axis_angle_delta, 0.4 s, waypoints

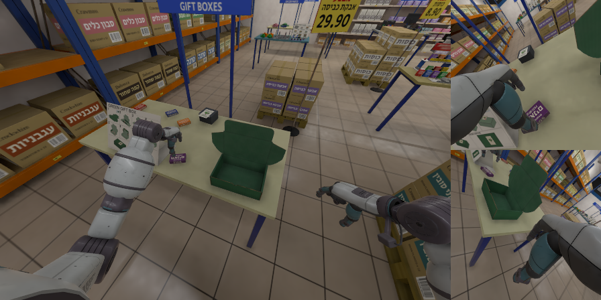R 462 -344 954, 10 -2 -99, 86 50 8, 63, tips 22 0 154, 22 112 155, 8 54 93. L 729 364 921, 10 2 -99, -100 0 -10, 59, tips 22 -3 154, 22 -111 155, 8 -54 93. Base. Head 8 45. Camera 165 11 1499, 70 10 -71, 14 -99 0

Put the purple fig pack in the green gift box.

right position: -3.6 -4.6 0.0; rotation: -0.46 0.76 -0.46 0.7; gripper: 5.3; thumb: 0.0 0.4 0.0; index: 0.0 0.0 -0.1; middle: 0.1 0.0 0.0
left position: 1.4 2.6 -1.8; rotation: -0.17 0.28 0.95 13.7; gripper: 5.2; thumb: 0.0 0.0 0.0; index: 0.0 0.0 0.0; middle: 0.0 0.0 0.0
base: 0.0 0.0 0.0
